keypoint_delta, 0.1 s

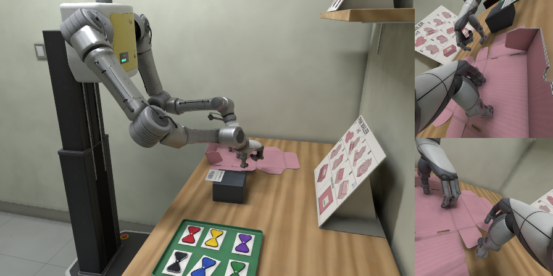R 182 585 1270, 9 96 27, 79 -24 57, 25, tips 15 22 122, 17 80 123, 7 47 80, -11 43 71. L 124 612 1454, 1 100 0, -50 0 87, 62, tips 12 -13 133, 24 -93 135, 6 -90 135, -11 -94 131. Base. Camera 1430, 0 35 94, 100 1 0

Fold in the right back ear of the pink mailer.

R500521493497500497504498502t500500500m500500500r500500500 L497520502494499505499500495t499504501i501500501m500497501r500500500 B500500500
